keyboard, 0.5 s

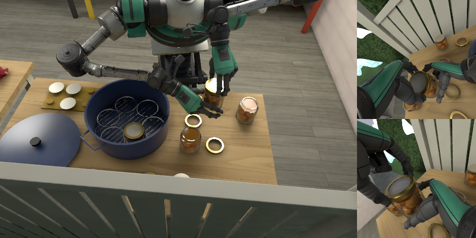R 136 695 591, 78 54 33, 39 0 -92, 96, tips 15 -12 123, 24 105 125, 6 105 125, -9 40 66, -22 39 60. L 142 614 598, 0 100 1, -27 -1 96, 66, tips 15 -6 124, 24 -87 125, 6 -87 125, -10 -43 56, -22 -41 51. Base. Camera 854, 2 81 59, 100 -2 0

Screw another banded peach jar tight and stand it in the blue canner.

R> w2 x35 thumb 0 5 0 index 0 -18 0 middle 0 -20 0 L> e5 x15
